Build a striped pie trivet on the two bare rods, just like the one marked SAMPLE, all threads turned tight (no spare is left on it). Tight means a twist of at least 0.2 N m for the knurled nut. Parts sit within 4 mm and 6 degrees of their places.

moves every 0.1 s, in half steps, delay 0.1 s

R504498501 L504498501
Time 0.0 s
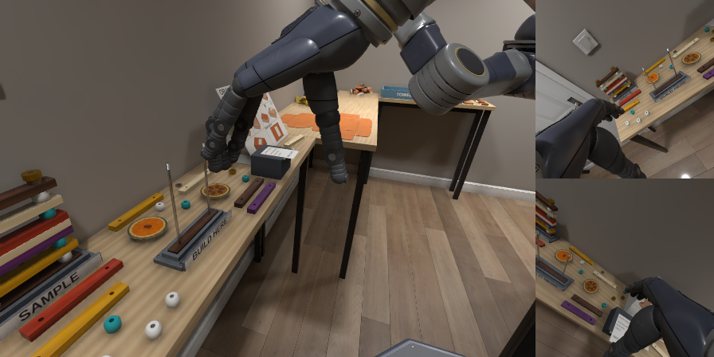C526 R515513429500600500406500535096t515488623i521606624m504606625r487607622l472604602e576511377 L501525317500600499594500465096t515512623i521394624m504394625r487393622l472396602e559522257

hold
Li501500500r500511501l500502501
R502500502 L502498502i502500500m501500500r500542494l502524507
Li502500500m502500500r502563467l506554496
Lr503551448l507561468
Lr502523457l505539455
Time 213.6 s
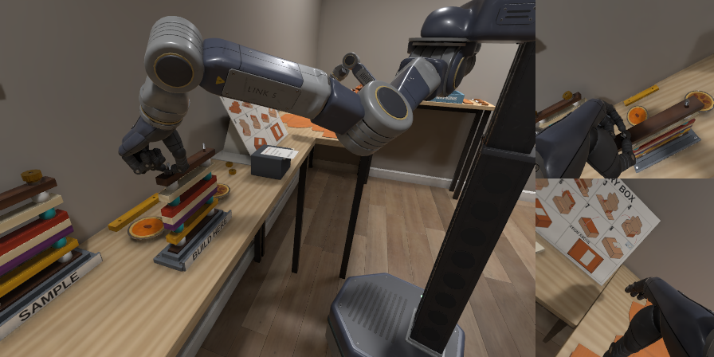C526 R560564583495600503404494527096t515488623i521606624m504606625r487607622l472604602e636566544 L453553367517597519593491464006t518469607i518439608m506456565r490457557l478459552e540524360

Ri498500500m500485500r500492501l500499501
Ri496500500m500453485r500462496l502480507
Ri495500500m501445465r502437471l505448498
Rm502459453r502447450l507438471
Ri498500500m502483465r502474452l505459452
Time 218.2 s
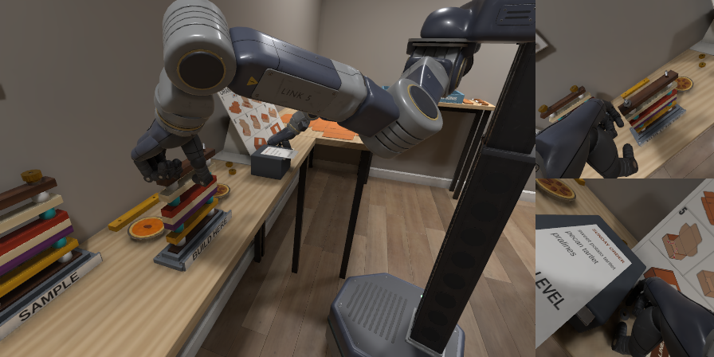C526 R509602498500600500401500510016t517525606i517569607m506543574r490540566l478539559e609568518 L465549352515597517587495450018t517476606i517430608m506456574r490459565l479461560e547522353

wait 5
R502500500
hold
hold
Ri500500501
hold
hold
Rt500505500i500495500
hold
Ri500495500
Ri500495500
Rt500501500
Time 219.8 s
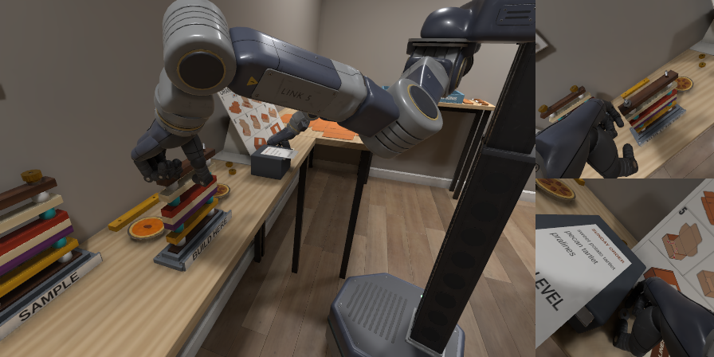C526 R509602498500600500401500510009t517530606i518563608m506543574r490540566l478539559e609568518 L465549352516597517587495450018t517476606i517430608m506456574r490459565l479461560e547522353

Rt500502500i500495500
Rt500503500i500495500
Rt501500500i500499500
Rt501502499i501498499m500500498r500500498l500500499
Ri501498498m500500497r500500497l501500497
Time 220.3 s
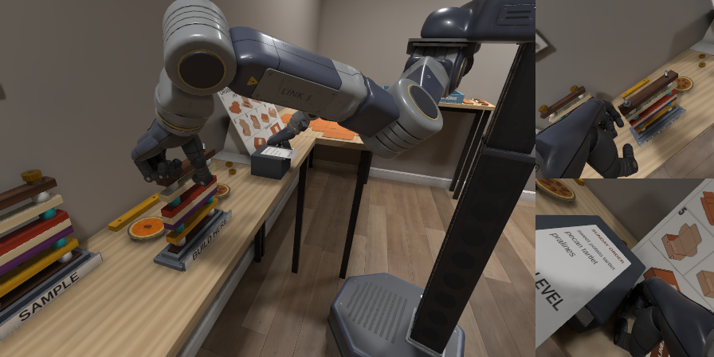C526 R509602498500600500401500510006t518530606i518560608m506543574r490540566l478539559e609568518 L465549352515597517587495450018t517476606i517430608m506456574r490459565l479461560e547522353

R504498499t500504498i501496498m500500497
Rm500500497r500500497l501501497
Rm500500497r500500497
R502498502t500503499m500500497l500500498
Rm500500497r500500497l500500498
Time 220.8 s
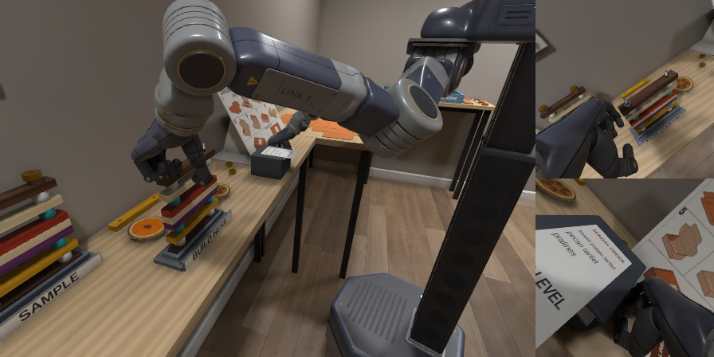C526 R510601498500600500401500510005t518532606i519561608m506544569r490540561l479540555e609568518 L465549352516597517587495450018t517476606i517430608m506456574r490459565l479461560e547522353

R502492502500502500500 L510498511
R505484503500506500500i500495498m500500497r500501498l500501498 L518502526
R509466505500512500500 L532506548500502500500
R514448510500520500500 L544510574500506500500
R516446510500520500500t500503498m500501499r500501499l500501499 L552512589498512502500e540556496
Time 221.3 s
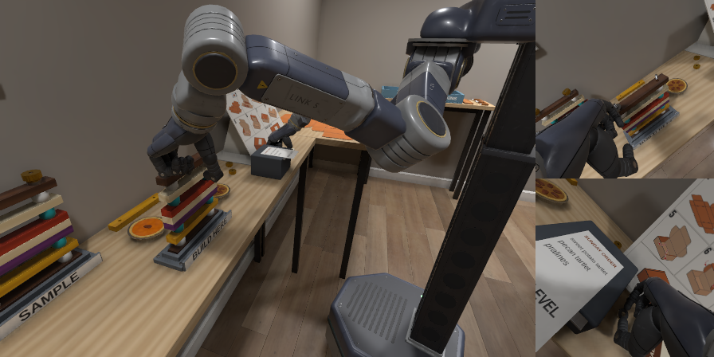C526 R511595499500600500402500519005t518532607i518560608m506544565r490541559l478541553e608567518 L471551362516597516585495448018t517476606i517430608m506456574r490459565l479461560e553531352

R513460508500516500500 L553514597497518505500e535550501
R509476507 L551516599497522505500e525544506
R505490503500504500500 L550518600497524505500
L546520600497524507500
L540522601497524507500
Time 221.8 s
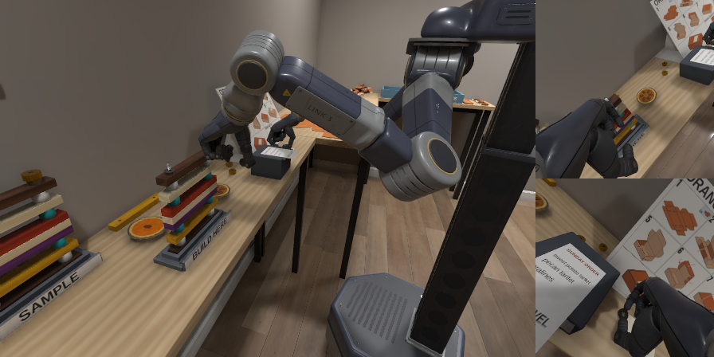C526 R512589501500600500404500527006t518532607i518560608m506544564r490542558l478541552e608566518 L484556389513599509574497433018t517476606i517430608m506456574r490459565l479461560e560544354

L534524602497524505500e497530521
L530528603497524507500e491524522
L526530603497524507500e487524524
R504498499 L520530604497522507500e480522527
L517530601499522506500e476520530
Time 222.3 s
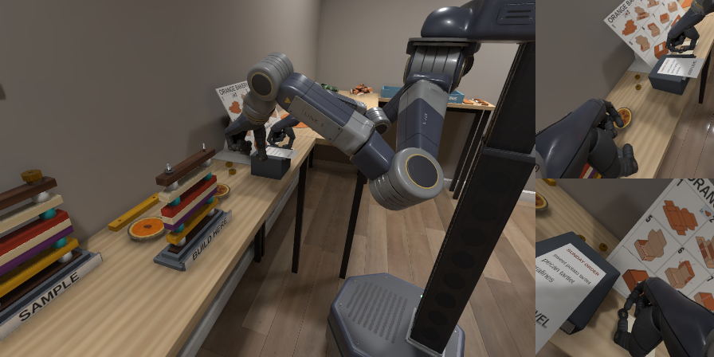C526 R512589501500600500404500527006t518532607i518560608m506544564r490542558l478541552e607566518 L491564417509600503557498418018t517476606i517430608m506456574r490459565l479461560e557551360

L516528593499520506500e476518530
L515520575499516504500e480512525
L512512551500508502500e487508518
L508506527500502502500e493506509
L505502509
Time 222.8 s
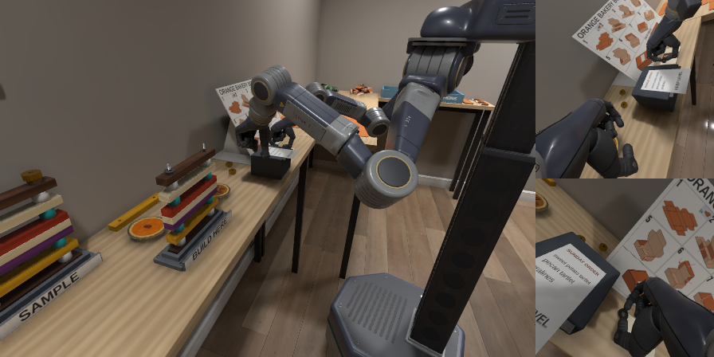C526 R513589501500600500404500527006t518532607i518560608m506544564r490542558l478541552e607566518 L493570434506600501548498412018t517476606i517430608m506456574r490459565l479461560e553554366

L502498502
hold
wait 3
R502492500e500490502 L504492499e500492500
R502478500e500478502 L504478499e500480500
R502464502e500466500 L502464500e500466500
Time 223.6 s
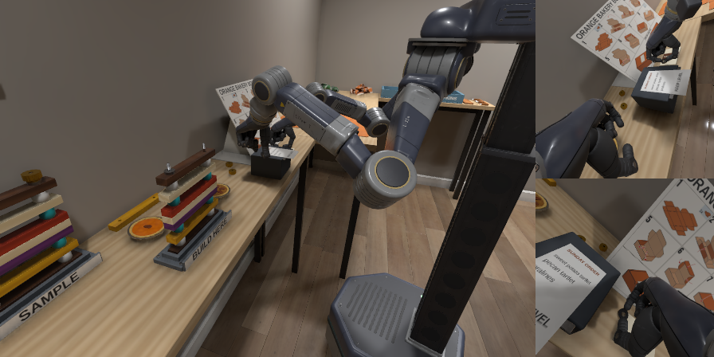C526 R512588500500600500404500527006t518532607i518560608m506544564r490542558l478541552e607564518 L493569434506600502548499412018t517476606i517430608m506456574r490459565l479461560e553552366

R504454501e498458500 L502454502e496458501
R504446499e496454501 L504446501e494452501
R502448500e496454501 L504448501e496454501
R502454500e498456500 L502454500e498456500
R504460501e500458500 L502458500e498458500
